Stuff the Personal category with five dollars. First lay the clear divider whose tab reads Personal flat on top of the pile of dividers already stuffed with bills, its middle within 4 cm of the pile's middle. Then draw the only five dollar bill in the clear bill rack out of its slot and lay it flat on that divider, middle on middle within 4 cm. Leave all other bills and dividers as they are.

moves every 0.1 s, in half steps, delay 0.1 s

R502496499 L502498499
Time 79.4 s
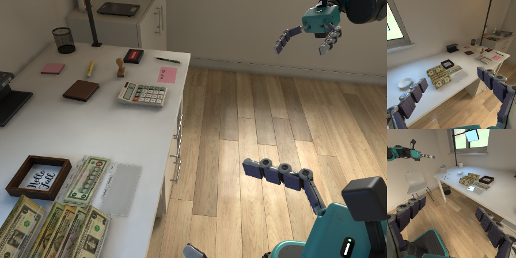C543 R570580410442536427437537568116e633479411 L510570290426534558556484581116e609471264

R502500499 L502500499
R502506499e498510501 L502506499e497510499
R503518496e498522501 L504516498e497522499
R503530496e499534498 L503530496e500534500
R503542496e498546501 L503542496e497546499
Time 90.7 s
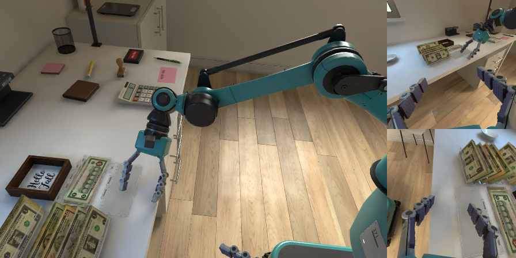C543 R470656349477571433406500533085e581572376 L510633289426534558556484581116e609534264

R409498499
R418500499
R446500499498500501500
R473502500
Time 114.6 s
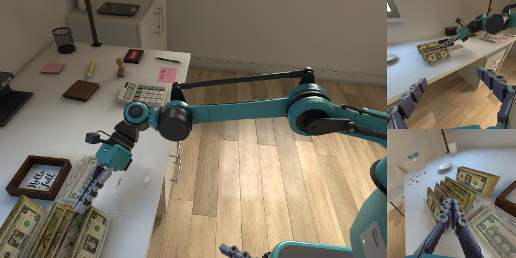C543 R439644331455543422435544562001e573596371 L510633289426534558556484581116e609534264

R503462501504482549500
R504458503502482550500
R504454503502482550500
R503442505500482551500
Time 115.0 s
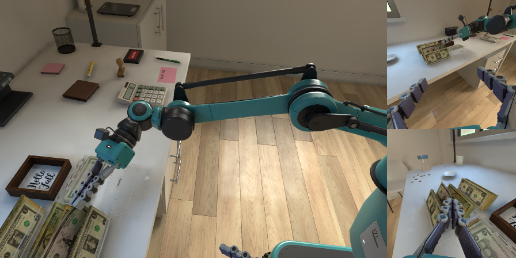C543 R439639331452533419421524556001e573594372 L510633289426534558556484581116e609534264

R504432509499482549500
R512424516503482543500
R521422521505480533500
R523436520
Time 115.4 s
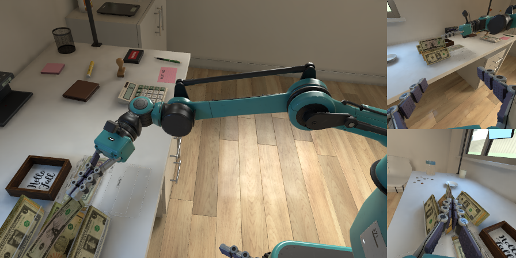C543 R440630333453521414412503548001e573594374 L510633289426534558556484581116e609534264

R519456516503490512500
R511476510500494504500
hold
hold
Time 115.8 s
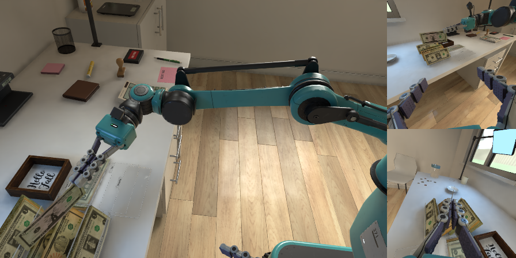C543 R442622335457520412410494542001e574592376 L510633289426534558556484581116e609534264

hold
hold
hold
hold
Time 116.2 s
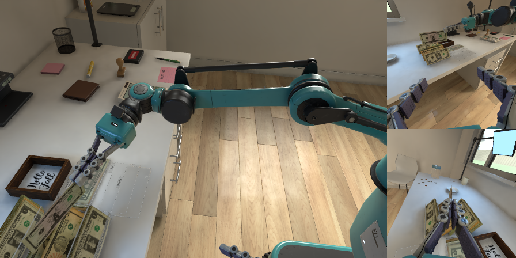C543 R442622335458519411409494542001e574592376 L510633289426534558556484581116e609534264

hold
R508496525507500514500
R512496552516498528500
R514496575521496539500
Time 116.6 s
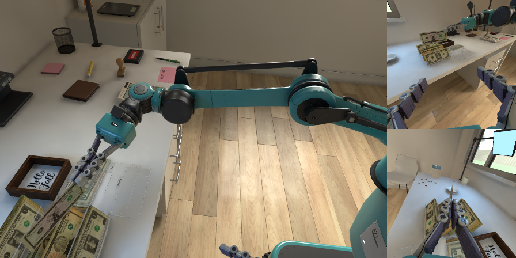C543 R442622337457519412410491542001e574591377 L510633289426534558556484581116e609534264

R516498583525494543500
R515500582525494543500
R515500577527494543500
R513498574526494541500
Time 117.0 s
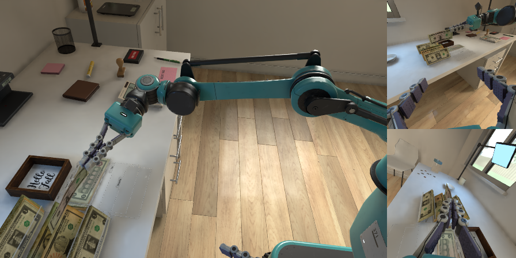C543 R444622347455520413413469538001e575589381 L510633289426534558556484581116e609534264

R512498567526494541500
R510500562528494540500
R509500556527492538500
R508502549529492537500
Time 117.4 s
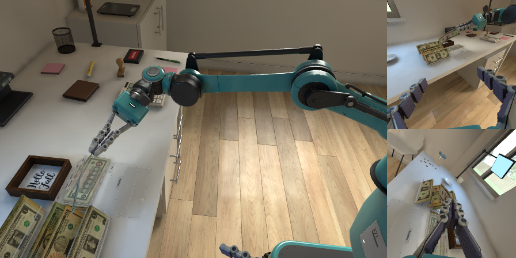C543 R446623358453522414421446529001e577588385 L510633289426534558556484581116e609534264

R507502548529492537500
R507504543532492538500
R507506543534492539500
R506510541536490538500
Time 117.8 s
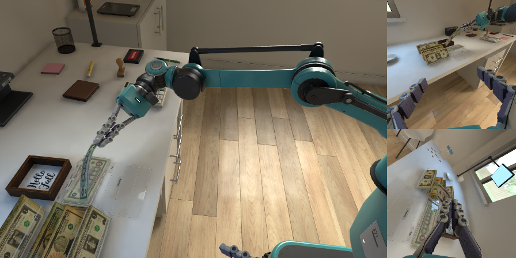C543 R447624366452526416432428516001e578588388 L510633289426534558556484581116e609534264

R506512539535490536500
R505512533533490533500
R505514529532490529500
R506514522530492526500
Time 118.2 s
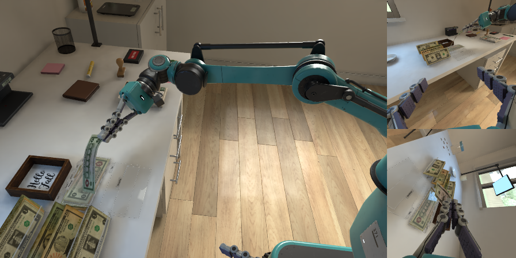C543 R447626372451532419448415499001e579587390 L510633289426534558556484581116e609534264

R505516515526492521500
R504518509521494516500
R502518504517494512500
hold
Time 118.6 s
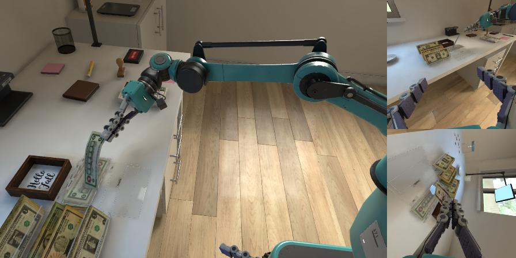C543 R448629375450537422460410483001e579586391 L510633289426534558556484581116e609534264

R502506499
hold
hold
hold
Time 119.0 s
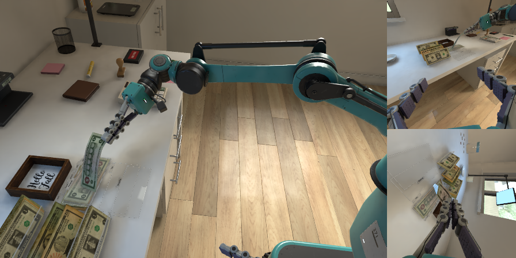C543 R448631375450539423462410479001e579586391 L510633289426534558556484581116e609534264

R493490486499502503500
R482484471500504504500
R475484457501506506500
R473490453
R477496458504504503500
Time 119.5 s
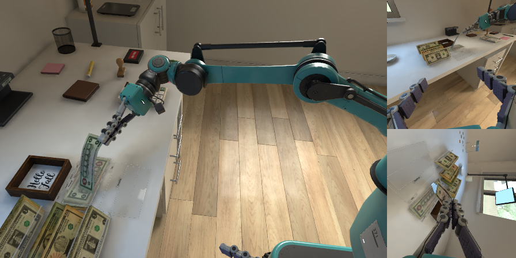C543 R445629372448538423463409480001e579586389 L510633289426534558556484581116e609534264

R483504468
R498518487508500503500
R514534507509498505500
R524542522512494506500
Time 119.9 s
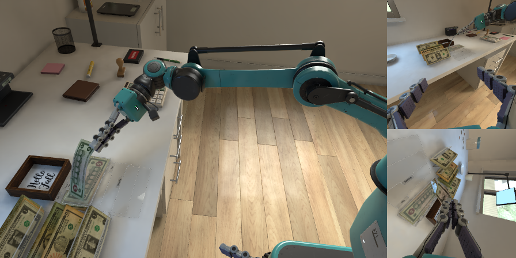C543 R442631366447539425464409478001e578586386 L510633289426534558556484581116e609534264

R527546529510492506500
R525548530509490505500
R525552528509490505500
R525564528511488504500
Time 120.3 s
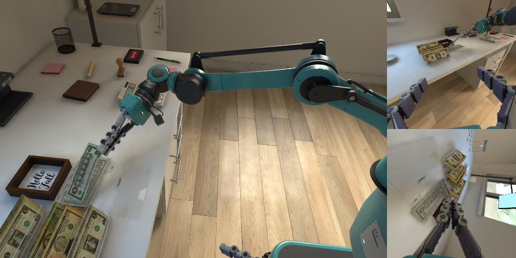C543 R446637370448541425467409473001e578586388 L510633289426534558556484581116e609534264

R522572527513488505500
R518568523
R511552515507494501500
R508530507
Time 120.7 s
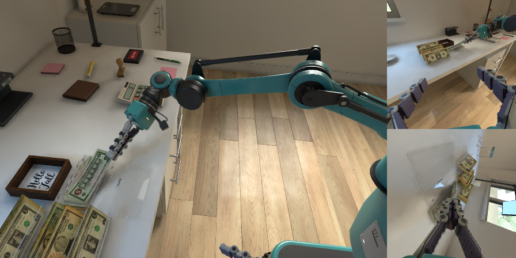C543 R449648374451544425471410466001e577592390 L510633289426534558556484581116e609534264

hold
hold
hold
hold
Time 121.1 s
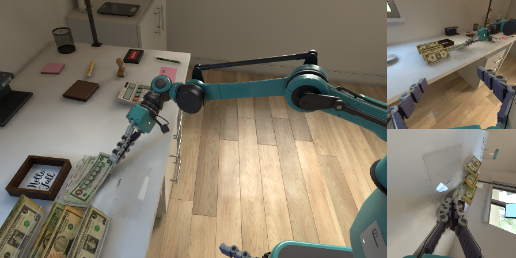C543 R449652375452545425471411465001e577594391 L510633289426534558556484581116e609534264

hold
R502496499500500500514
hold
hold
hold
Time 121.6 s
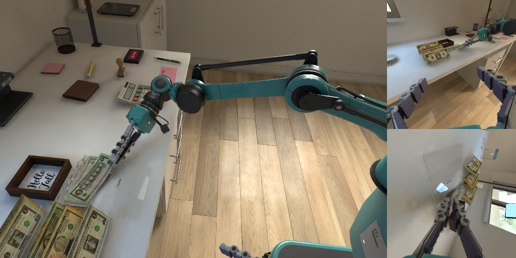C543 R449652375452545425471411465015e577595391 L510633289426534558556484581116e609534264

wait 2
R492496502501504502500
R473496504501512502500
R462494505503518501500
R461494506504522500500
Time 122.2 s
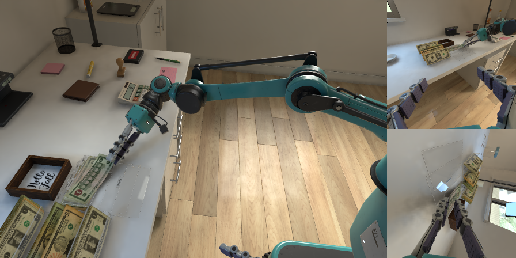C543 R447652376450545426471411465015e577595391 L510633289426534558556484581116e609534264

R477492518511522495503
R503490534519520489500
R524482542523518482508
R535474532523520482500
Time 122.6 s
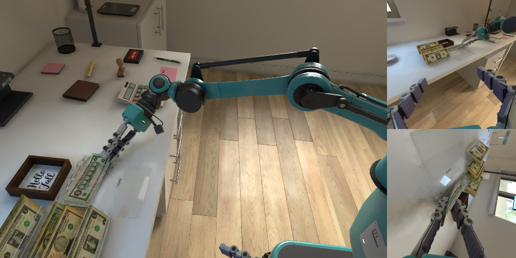C543 R444652379444551435464414464022e577592389 L510633289426534558556484581116e609534264

R537466513518522487506
R538464500515526489500
R537468489511530490505
R540478477509536491500
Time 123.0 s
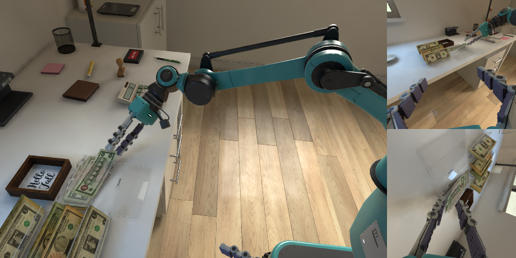C543 R449648381441561447453421461033e582576387 L510633289426534558556484581116e609534264

R542490462508540489505
R545496450507544488500
R547498440507546488505
R548498433507550488500
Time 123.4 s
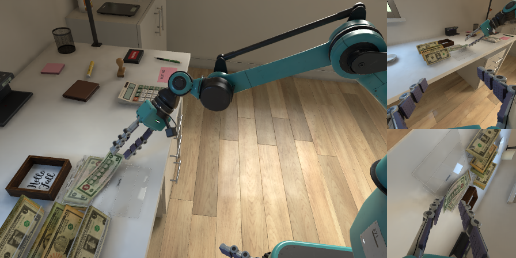C543 R456646375435567465440426471045e590558378 L510633289426534558556484581116e609534264

R548500428506550488505
R547500427505550487500
R546502429505548487503
R545502432505544487500
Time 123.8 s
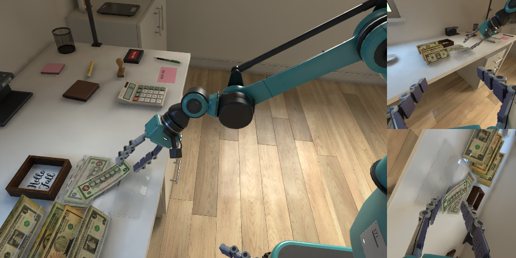C543 R462647365433572482430430484052e595551370 L510633289426534558556484581116e609534264

R542502440504540489503
R539502448503536492500
R533506462504528494500
R526514476
